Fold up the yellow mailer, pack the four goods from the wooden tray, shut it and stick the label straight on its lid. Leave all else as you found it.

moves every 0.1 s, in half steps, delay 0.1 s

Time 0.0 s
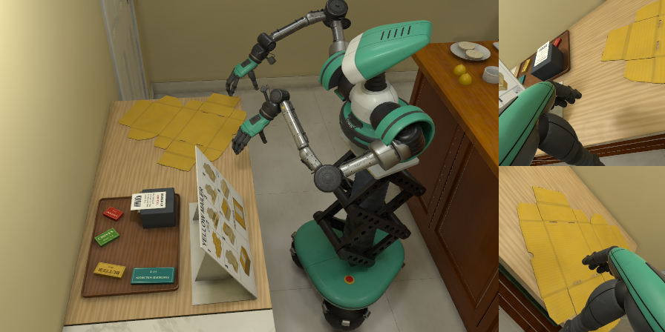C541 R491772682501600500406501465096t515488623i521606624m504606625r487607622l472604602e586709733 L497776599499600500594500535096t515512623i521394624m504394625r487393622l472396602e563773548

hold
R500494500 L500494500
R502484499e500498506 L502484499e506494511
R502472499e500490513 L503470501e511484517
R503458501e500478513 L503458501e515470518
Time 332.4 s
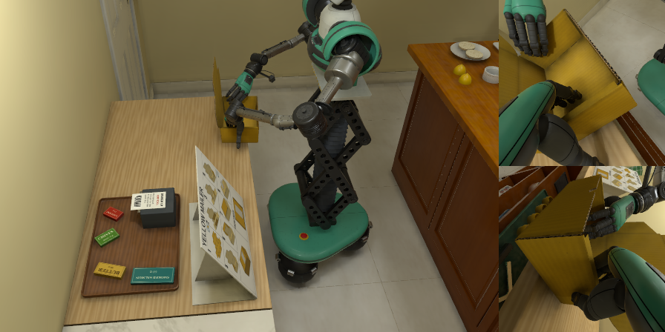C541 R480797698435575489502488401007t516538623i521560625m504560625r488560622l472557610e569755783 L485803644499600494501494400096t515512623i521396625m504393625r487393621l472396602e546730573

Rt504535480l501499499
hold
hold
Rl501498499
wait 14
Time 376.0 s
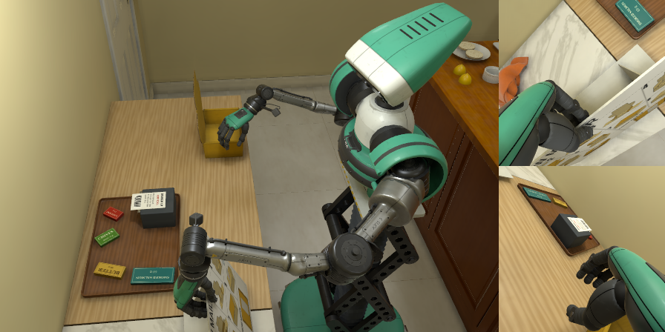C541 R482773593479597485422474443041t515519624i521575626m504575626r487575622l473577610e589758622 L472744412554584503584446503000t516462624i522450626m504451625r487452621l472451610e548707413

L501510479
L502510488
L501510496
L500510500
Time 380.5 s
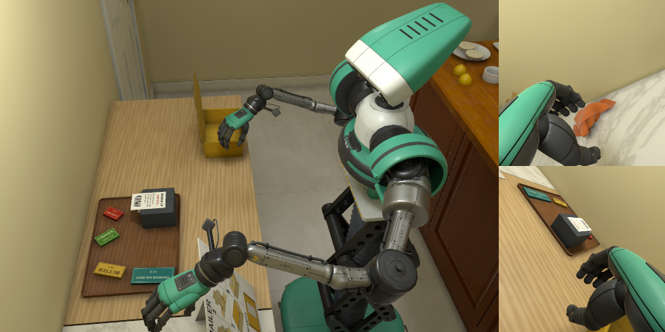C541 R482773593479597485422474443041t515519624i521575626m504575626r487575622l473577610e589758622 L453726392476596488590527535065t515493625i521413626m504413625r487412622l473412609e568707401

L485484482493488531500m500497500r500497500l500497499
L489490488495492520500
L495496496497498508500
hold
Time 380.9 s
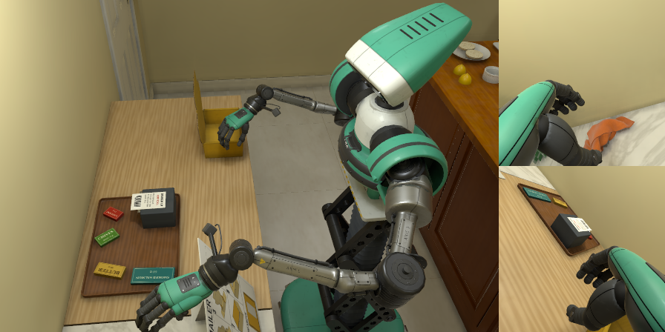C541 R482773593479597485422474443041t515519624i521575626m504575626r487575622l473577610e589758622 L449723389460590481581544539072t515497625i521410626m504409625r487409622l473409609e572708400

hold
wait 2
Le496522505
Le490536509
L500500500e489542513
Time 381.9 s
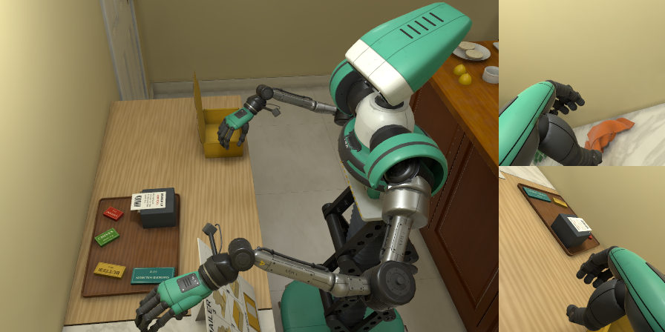C541 R482774593479597485422475443041t515519624i521575626m504575626r487575622l473577610e589757622 L449723389460590482581544539072t515497625i521410626m504409625r487409622l473409609e570718403

Le477548530
Le475546534
L500500500
Le492512510
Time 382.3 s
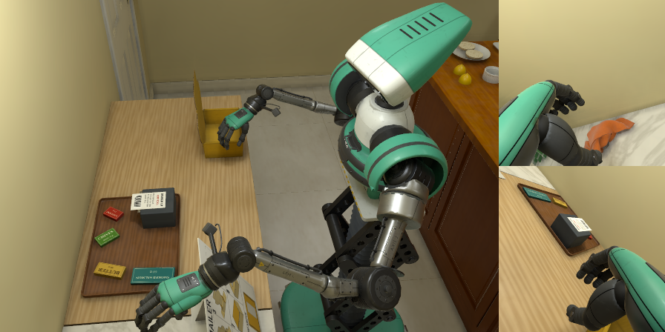C541 R482773593479597485422474443041t515519624i521575626m504575626r487575622l473577610e589757622 L449723389460590482581544539072t515497625i521410626m504409625r487409622l473409609e565728410

hold
hold
hold
hold
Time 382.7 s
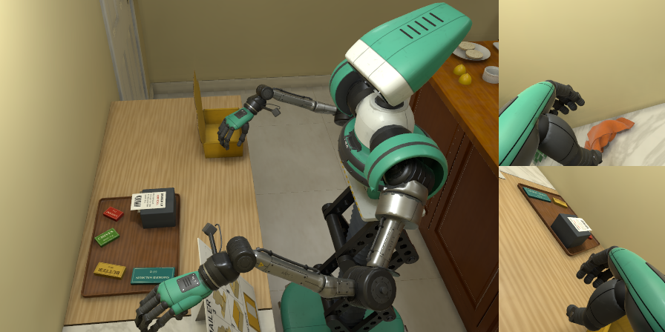C541 R482773593479597485422474443041t515519624i521575626m504575626r487575622l473577610e589758622 L449723389460590482581544539072t515497625i521410626m504409625r487409622l473409609e564730411

B500500496
B500500488
B501500480
B502500473
B502500466
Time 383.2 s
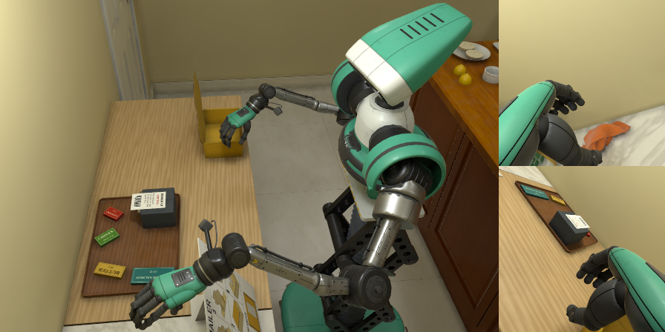C541 R484773597479597486420474446041t515519624i521575626m504575626r487575622l473577610e592757622 L445723393459590483582544536072t515497625i521410626m504409625r487409622l473409609e560730412

B502499458
B502499451
B502499445
B502500439
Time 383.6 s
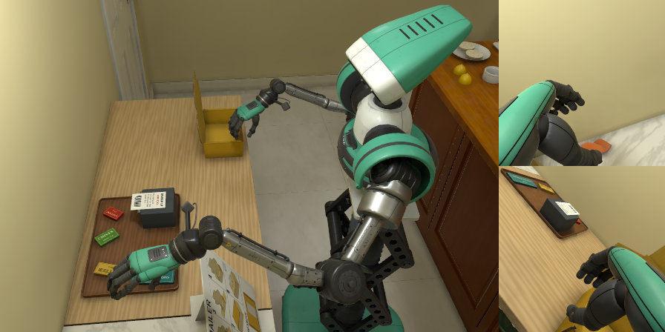C541 R492773609477597489414475456041t515519624i521575626m504575626r487575622l473577610e603757622 L429723412458590488586544526072t515497625i521410626m504409625r487409622l473409609e546730417

B503500434
B503499429
B503499424
B503499421
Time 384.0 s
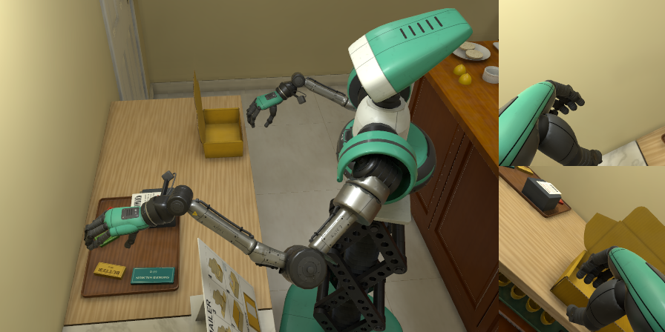C541 R510773627475597493407474473041t515519624i521575626m504575626r487575622l473577610e620757618 L410723445456590496589544509072t515497625i521410626m504409625r487409622l473409609e525730428

B504499419
B504499417
B504499415
B503499414
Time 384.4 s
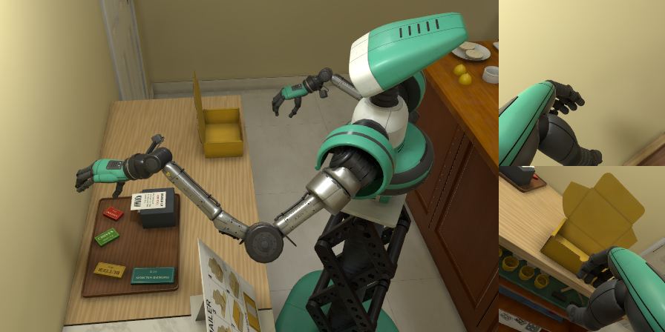C541 R535773644474597499403474496041t515519624i521575626m504575626r487575622l473577610e640757609 L394723492456590507589544488072t515497625i521410626m504409625r487409622l473409609e502730447

B503499415
B504499416
B504499417
B503499420
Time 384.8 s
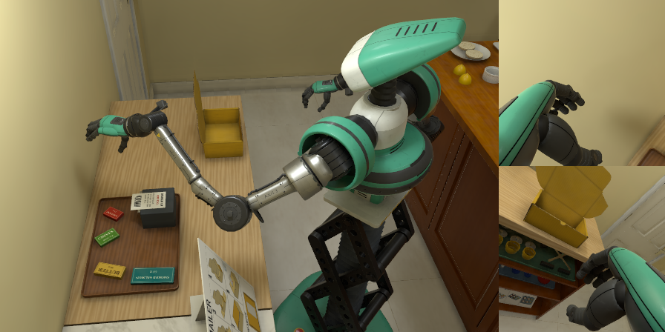C541 R565773655475597506405474520041t515519624i521575626m504575626r487575622l473577610e658757595 L391723542460590517583544466072t515497625i521410626m504409625r487409622l473409609e484730472

B503499424
B503499427
B503499431
B503500437
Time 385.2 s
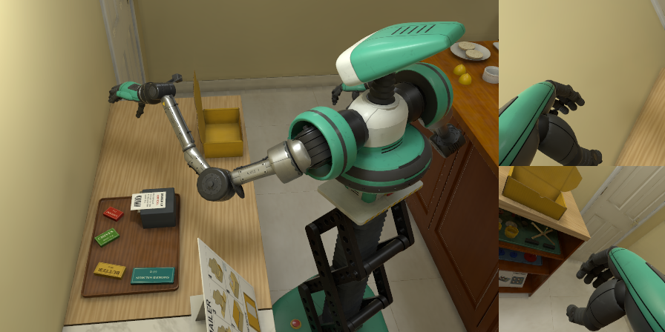C541 R594773658477597511413474541041t515519624i521575626m504575626r487575622l473577610e671757578 L399723588465590526573544448072t515497625i521410626m504409625r487409622l473409609e473730498

B503500443
B502499448
B502499455
B502500462
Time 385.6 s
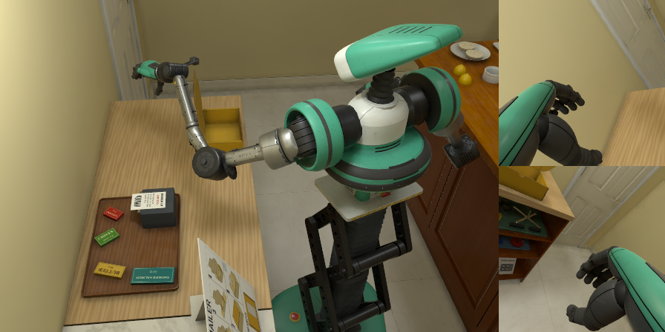C541 R616773656479597515421474556041t515519624i521575626m504575626r487575622l473577610e678758564 L411723621470590532563544436072t515497625i521410626m504409625r487409622l473409609e469730520

B501500470
B501500478
B501500485
hold
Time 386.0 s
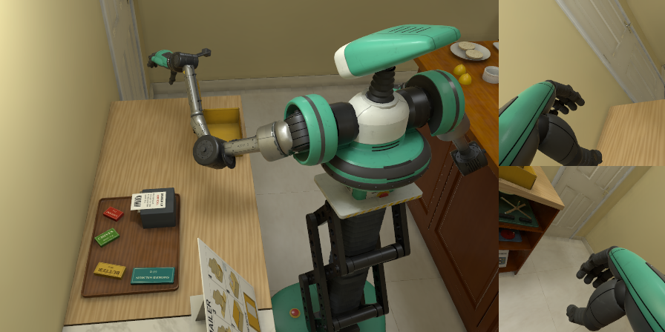C541 R627773653481597517427474563041t515519624i521575626m504575626r487575622l473577610e680758556 L421723638473590535556544430072t515497625i521410626m504409625r487409622l473409609e469730531

hold
hold
E501500
E514500
E541500
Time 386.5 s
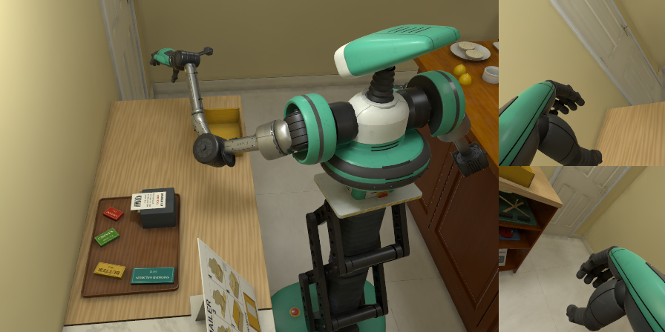C541 R629773653481597517427474564041t515519624i521575626m504575626r487575622l473577610e681757555 L422723640473590535556544430072t515497625i521410626m504409625r487409622l473409609e469730533

E576500
E606500
E623500
E622500
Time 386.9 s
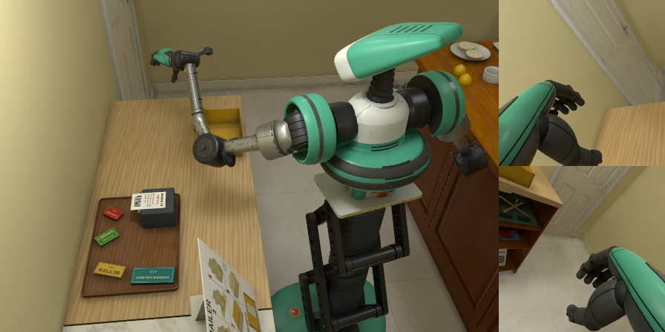C541 R629773653481597517427474564041t515519624i521575626m504575626r487575622l473577610e681757555 L422723640473590535556544430072t515497625i521410626m504409625r487409622l473409609e469730533

E603500
E570500
hold
hold
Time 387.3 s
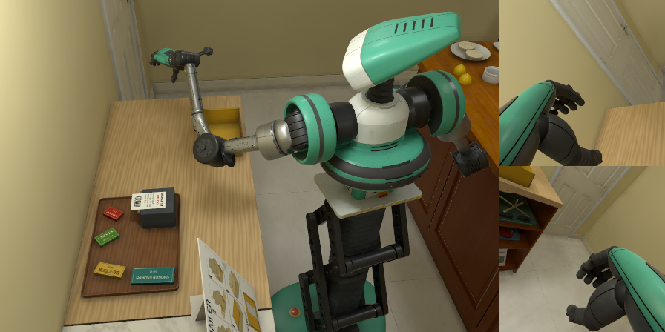C541 R629773653481597517427474564041t515519624i521575626m504575626r487575622l473577610e681757555 L422723640473590535556544430072t515497625i521410626m504409625r487409622l473409609e469730533

hold
hold
hold
hold
L501514461501484498500
